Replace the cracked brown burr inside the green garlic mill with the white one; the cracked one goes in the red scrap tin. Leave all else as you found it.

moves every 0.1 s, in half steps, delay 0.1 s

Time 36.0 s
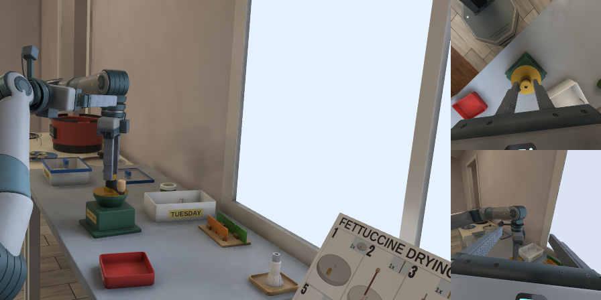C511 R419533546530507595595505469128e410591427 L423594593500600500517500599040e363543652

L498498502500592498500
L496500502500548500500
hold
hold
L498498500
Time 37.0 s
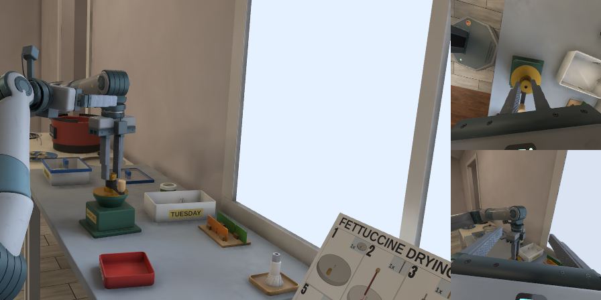C511 R419533546530507595595505469128e410591427 L423594593500600500563500578029e364546652

L496498500500452500500
L496498500500408500500
L498498500500376500500
L498498500500364500500e496482500
L498498502500362500500
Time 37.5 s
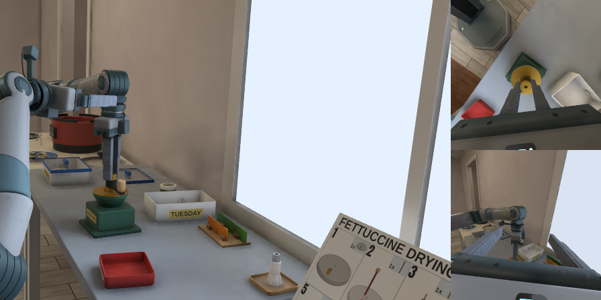C511 R419533546530507595595505469128e410591427 L423594593500600500513500599029e364545652

L498498502500362500500
L498498502500362500500
L498498502500362500500
L498498502500362500500
L496498504500362500500
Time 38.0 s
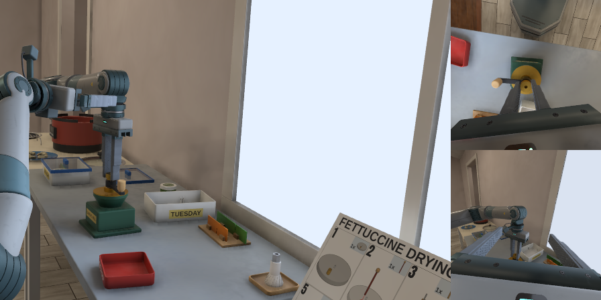C511 R419533546530507595595505469128e410591427 L423594593500600500428500570029e363541652

L496498504500362500500e496478498
L496498504500362500500
L496498504500360500500
L496498504500360502500
L494498504500362502500
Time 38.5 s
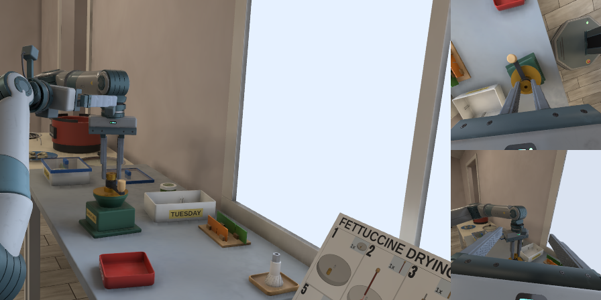C511 R419533546530507595595505469128e410590427 L423594593500600500407500463029e361536652

L494498504500362502500
L494498504500362502500e494478496
L494498502500362502500
L492498502500362502500
L492498502500362502500
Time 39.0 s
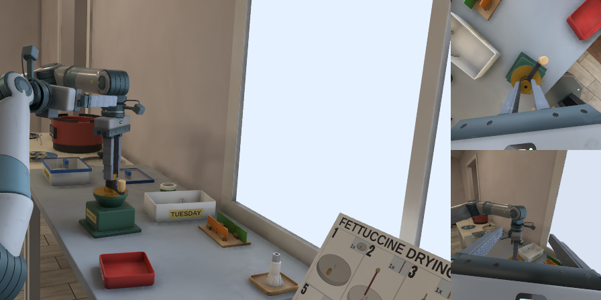C511 R419533546530507595595505469128e410590427 L423594593500600500485500401029e360532651

L492498502500362502500e494472492
L492498502500362502500
L492498502500362502500
L492498500500362502500
L494498500500362500500
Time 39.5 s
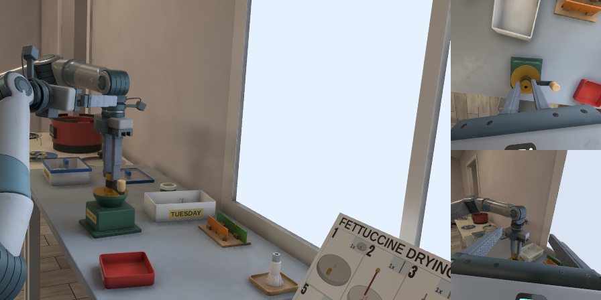C511 R419533546530507595595505469128e410590427 L423594593500600500578500437029e359525650

L494498500500362500500
L494500500500362500500
L494500500500368500500e495468484
L494500500500408500500
L496500500500452500500
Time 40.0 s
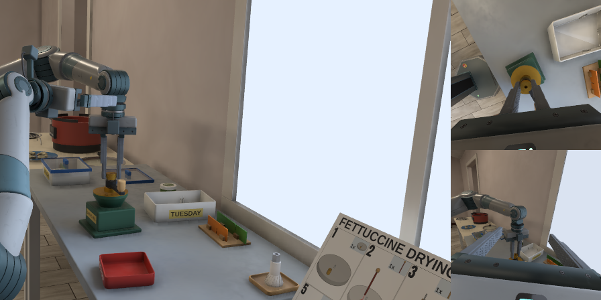C511 R419533546530507595595505469128e410591427 L423594594500600500597500524029e357519647

hold
hold
hold
L496500500500504500511
L496500500500512500500
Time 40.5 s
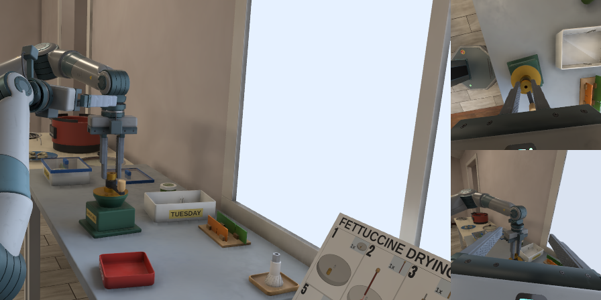C511 R419533546530507595595505469128e410591427 L423594593500600500590500544031e356517646

L496498500500550500500
L498498500498592500500
L498498500498624500500
L498498502500636500500
L498498502500638500500
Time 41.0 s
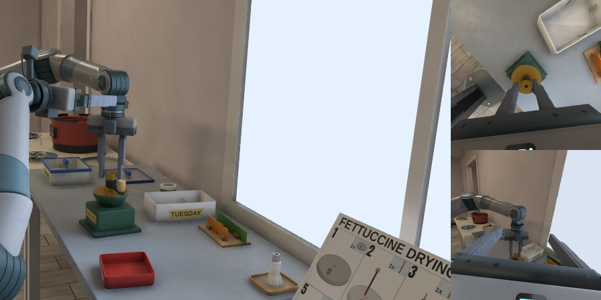C511 R419533546530507595595505469128e410591427 L423594593500600500600500491040e357521648

L498498502500638500500
L496500502500638500500e508528506
L498498502500638498500
L496498500500638498500
L498498500498638500500
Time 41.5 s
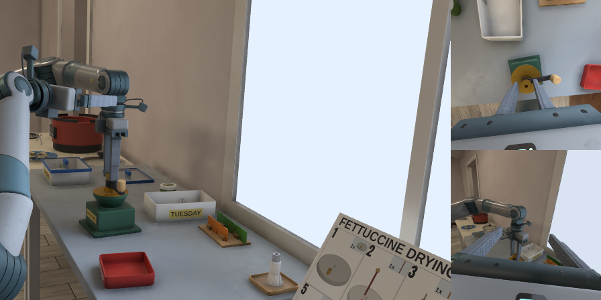C511 R419533546530507595595505469128e410591427 L423594593500600500542500409040e359527650

L498498500500638500500
L498500502500638500500
L498498502500638500500
L496498502500638500500e508526502
L498498502500638500500
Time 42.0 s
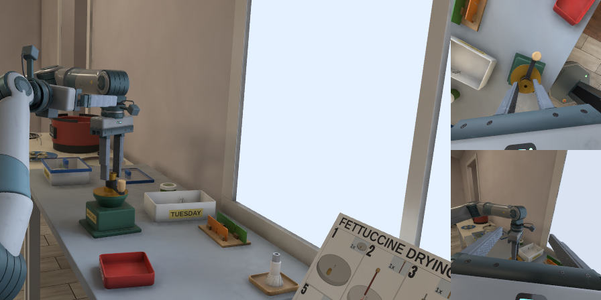C511 R419533546530507595595505469128e410591427 L423594593500600500443500418040e361533651

L498500500500638500500
L498498500500638500500e506520500
L496498500500638500500
L496498500500638500500
L496500502500638500500
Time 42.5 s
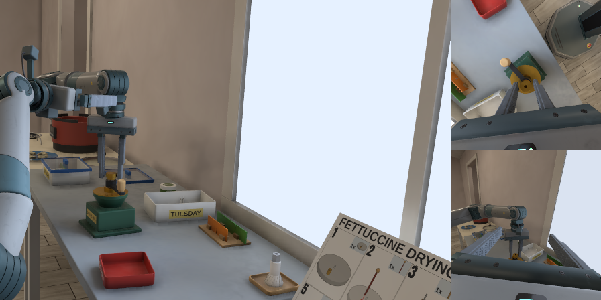C511 R419533546530507595595505469128e410590427 L423594593500600500400500507040e362538652

L498498502500638500500
L498500502500638500500
L498498500500638500500e506514496
L498498500500638500500
L498498500500638500500
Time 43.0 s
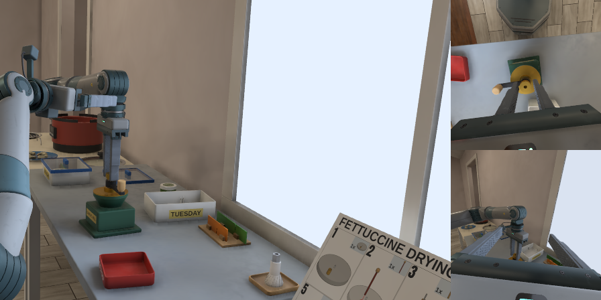C511 R419533546530507595595505469128e410591427 L423594593500600500456500590040e363542652

L498498502500638500500
L496500502500638500500
L498498502500630500500
L496498500500592500500
L498498500500548500500
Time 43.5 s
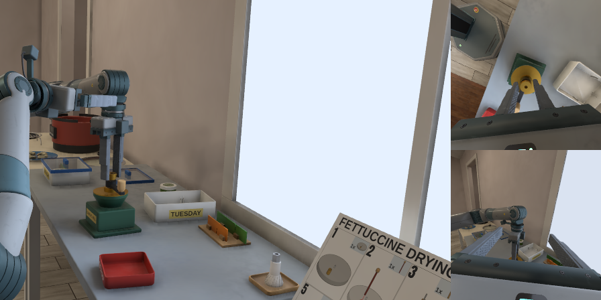C511 R419533546530507595595505469128e410591427 L423594593500600500553500585040e364546652

hold
hold
hold
L498498502500498500460
hold
L496498502500498500500
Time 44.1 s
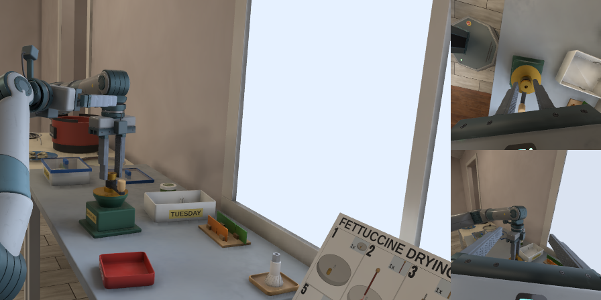C511 R419533546530507595595505469128e410591427 L423594593500600500563500578032e364546652

L496498500500496498500
L496494500
L496492500500490500500
L496492500500454500500
L496490500500410500500e498484498
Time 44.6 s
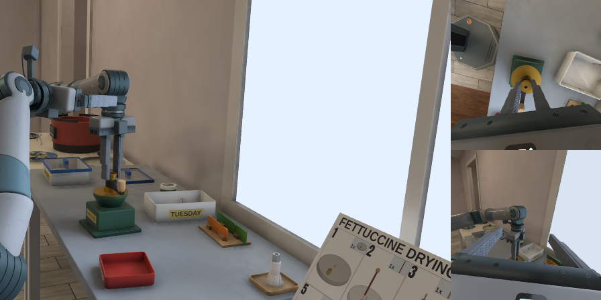C511 R419533546530507595595505469128e410591427 L423594593500600500561500580029e364546652

L496490500500378500500e496482500
L496492502500366500500e498476496
L496492502500362500500e498482498
L496492502500362500500e498484498
L496492502500362500500e500486496
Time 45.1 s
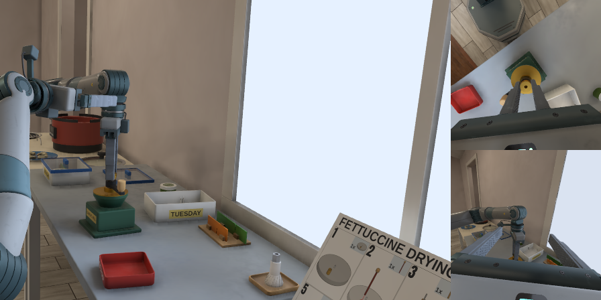C511 R419533546530507595595505469128e410590427 L423594593500600500483500598029e363543652

L496492502500362500500e498482496
L496492502500360500500e498480496
L496492502500360502500e498478494
L496492502500362502500
L496492502500362502500
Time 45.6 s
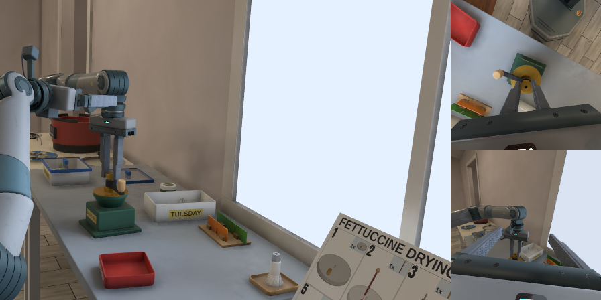C511 R419533546530507595595505469128e410590427 L423594593500600500406500534029e362539652

L496492502500362500500
L496492504500362500500
L494492504500362500500
L494492504500360502500
L494492502500360502500e496472492
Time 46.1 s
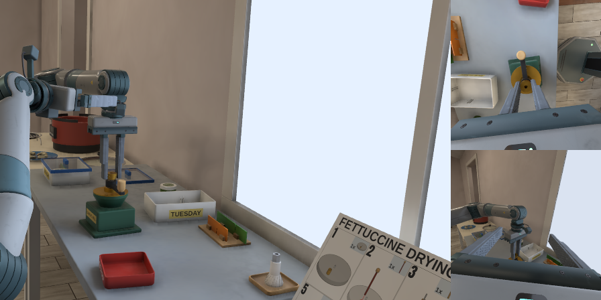C511 R419533546530507595595505469128e410590427 L423594593500600500423500437029e361535652

L494492502500362502500
L494492502500362500500
L494492502500362502500
L494492502500362502500
L494492502500362502500
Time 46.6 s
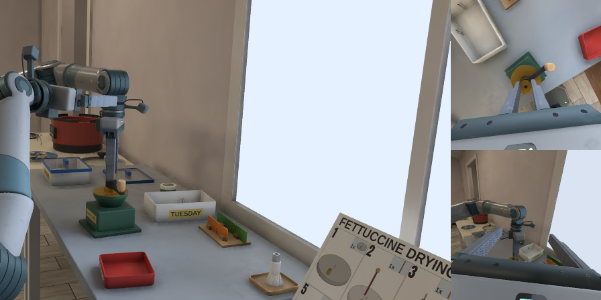C511 R419533546530507595595505469128e410590427 L423594593500600500516500401029e359529651

L494492502500362500500
L494492502500362500500e494466486
L494492500500362502500e495464484
L494494500500360502500
L494494500500360500500
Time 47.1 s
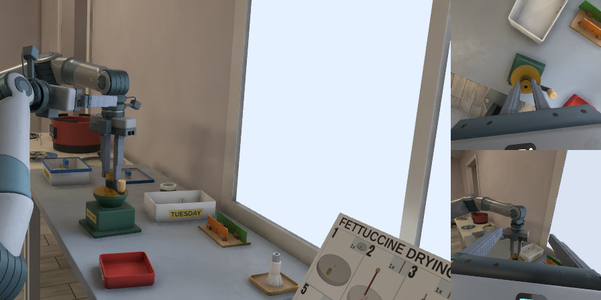C511 R419533546530507595595505469128e410590427 L423594593500600500589500454029e358523649

L494494500500368500500
L496494502500408500500
hold
L496498502500486502500
hold
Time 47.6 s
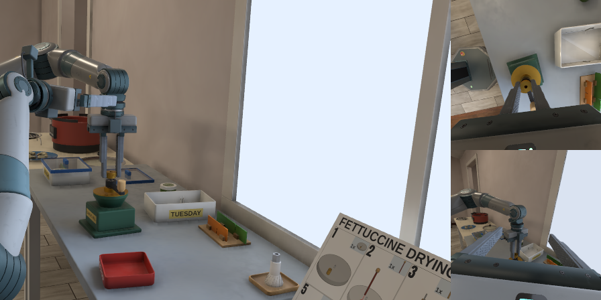C511 R419533546530507595595505469128e410591427 L423593593501600500590499543029e356517647

hold
hold
Re493480476
Re484458451
Re476440435
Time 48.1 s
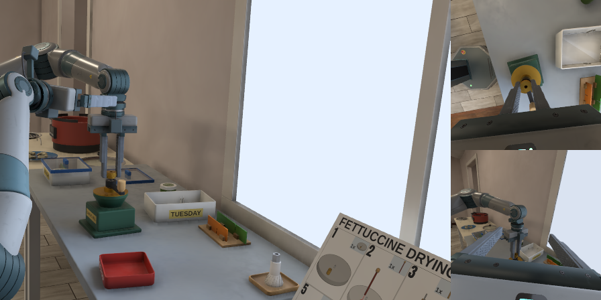C511 R419533546530507595595505469128e410590426 L423593593500600500590500544029e356517646

Re474436437
Re474436443
Re474438447
Re475440457
Re475442459
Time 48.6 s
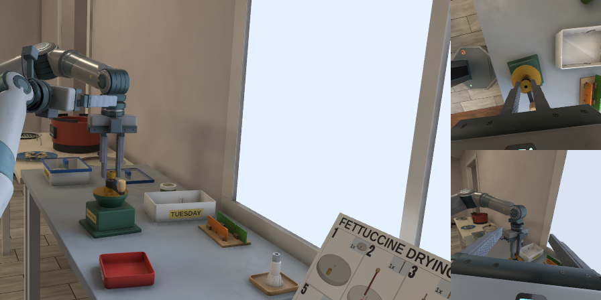C511 R419533546531507595595505469128e405576413 L423593593500600500590500544029e356517646

Re477444467
Re479448471
Re479448475 Le504506498
Re479450475
Re481452481
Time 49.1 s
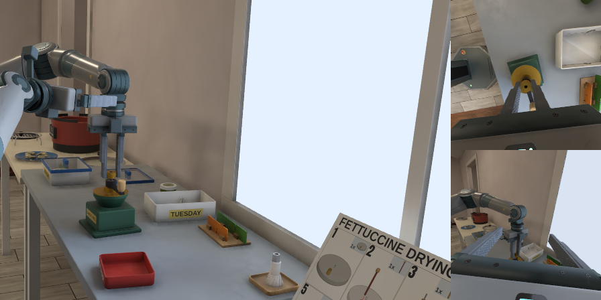C511 R419533546530507595595505469128e399564405 L423593593500600500590500544029e356517646

Re483456483
Re482456485
Re484460487
hold
hold
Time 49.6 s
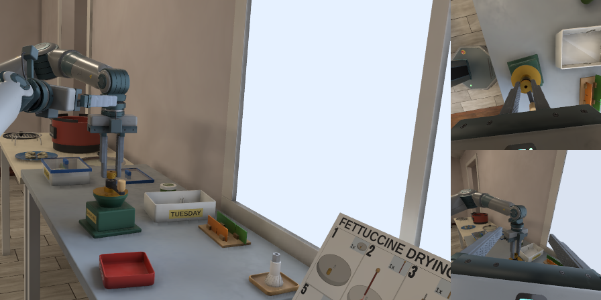C511 R419533546530507595595505469128e395553401 L423593593500600500590500544029e356517647

hold
hold
L496486500
R496500504500500500495 L496470502
R496506510498502502500 L492446514
R497514518494508502485e521494523 L487432532500500498500
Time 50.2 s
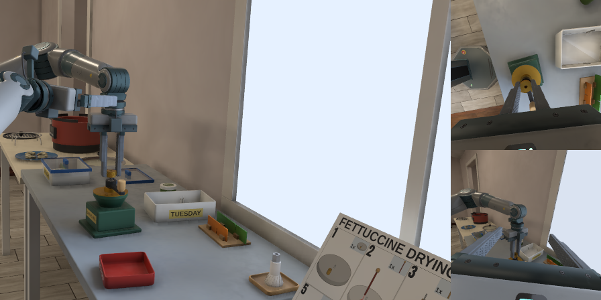C511 R419533546530507595595505469123e395552401 L423592593500600500590500544029e356516646

R505528538490514506500e542488549 L480442557508502490500
R512542558484522509481e565482580 L475462581517506481500
R517554577482528513500e584478615 L470484603525508473500
R517562587478532513480e591472641 L468498619527508469500
R507570590478534513500e588466663 L464506627529508469500
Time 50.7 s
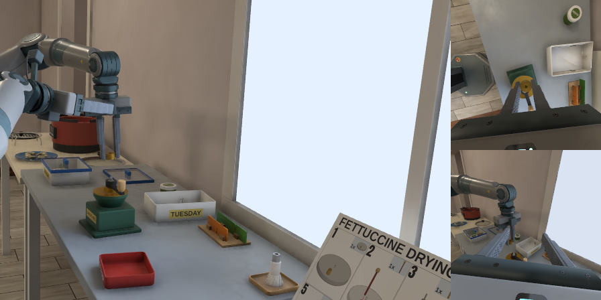C511 R421540555540517590591507458089e405549413 L419582606509599508590488541029e345510654

R495578588475536515483e580462679 L459510633529510469500
R479586579475536515500e566462686 L457508633529510469500e399508575
R470590569475536515500e551466692 L457508633529510469500e395520576
R468590563476536513500e535470691 L459508631527508469500e395530574
R474588561475536515500e522478689 L459508631527508469500e395548576
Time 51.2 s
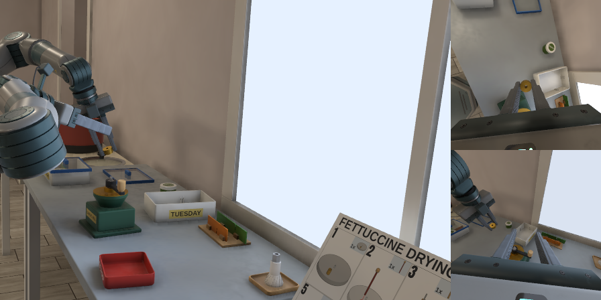C511 R420557573558537573576507436052e421542450 L411584635534590527586459529029e324510670

R482582559475536515500e508484680 L460508629527508469500e393580582
R490578558475534515500e498494662 L460506629529508469500e389598580
R498574554482526511500e494512628 L462506621527508469500e391614572
R506570546488518508500 L464504609525508473500e398604555
R513556530 L473500581521504479500e421578537
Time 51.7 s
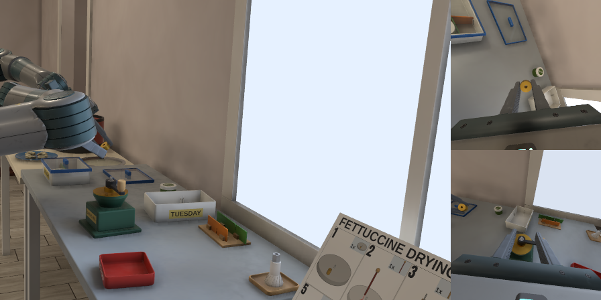C511 R417576587569554548557501418052e423539488 L403586663556573541575435513029e299527688

R513540516 L482498553515502484500e445548520
R510520504 L491496526508502492500
hold
hold
hold
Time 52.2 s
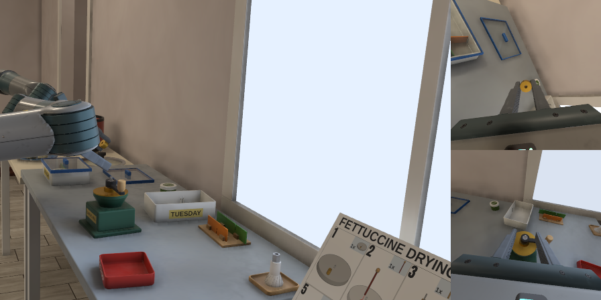C511 R419584591569557544554500416052e423544494 L399586675564562546568427504029e287538693

L498498498
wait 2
L498496494
R498496494 L500496494
L500496494
hold
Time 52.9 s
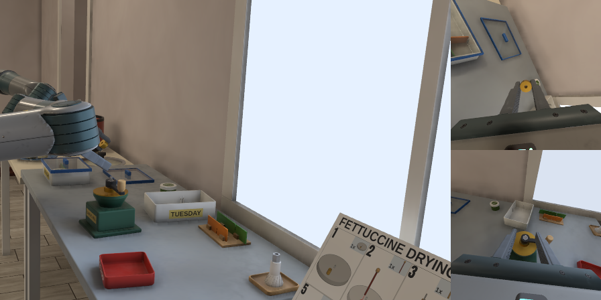C511 R419584591569557544554500416052e423544494 L399587675564562546568427504029e287538693

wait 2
R502504500
R506514502
R514526506
R518534509
R522540511
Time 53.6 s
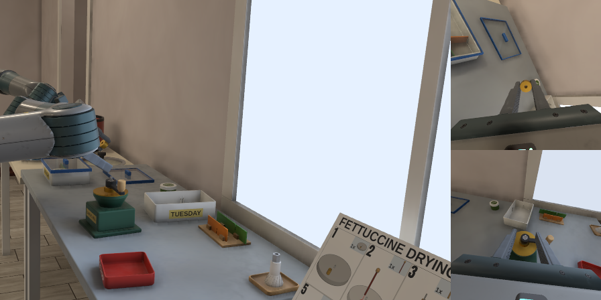C511 R420586592569557544554500416052e423545494 L399586675564562546568427504029e287537693

R520540511
R518534509
R512526504
R508514502
R502504500
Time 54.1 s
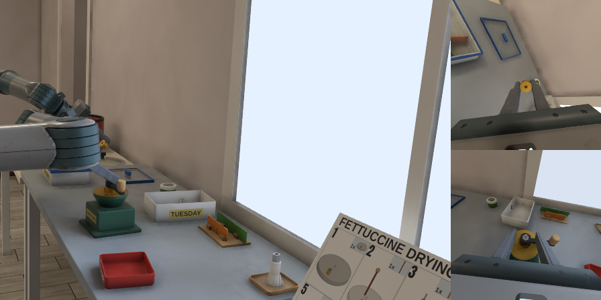C511 R424595594569557544554500416052e424552494 L399587675564562546568427504029e287537693

hold
R498498498500500500460
R498498498500500500460
R498498498500500500460
R498500498500500500490
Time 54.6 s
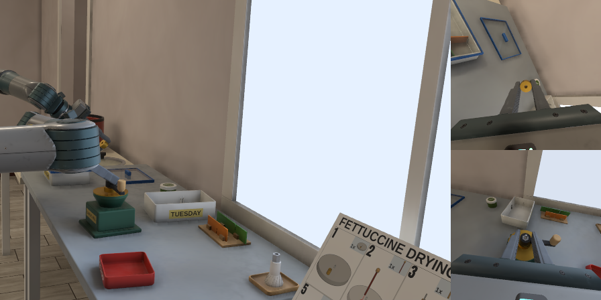C511 R425595595570557544554500416032e424552494 L399586675564562546568427504029e287537693

R498500498500500500490
R498500498500500500490
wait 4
R498488498
R498472498e498478498
R500448496e496462494
R508432494e497454484
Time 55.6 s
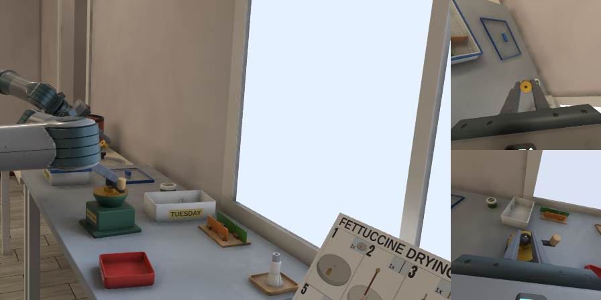C511 R425593595570557544554500416027e424551494 L399587675564562546568427504029e287537693

R533436483
R561452470
R592474457
R608492450500498498500
R616500446e505518404
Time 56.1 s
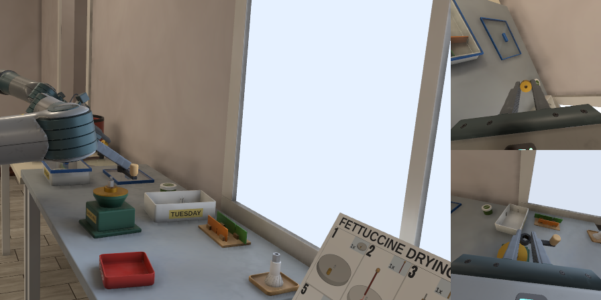C511 R436583590569557544554500416027e424545485 L399586675564562545568427504029e287538693

R618504446e503522406
R618506446502498500500e499522412
R618510446e497524422
R612528448500498500500
R600550451500498498500
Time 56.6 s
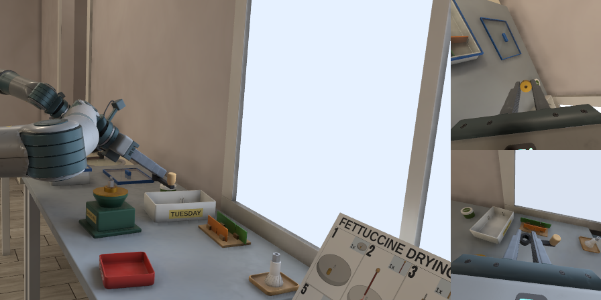C511 R462585579569557545555500417027e425549465 L399587675564562546568427504029e287537693

R579580461
R559604470e501572476
R539618479e500576490
R522622487e500572498
R510618492 Le504502498
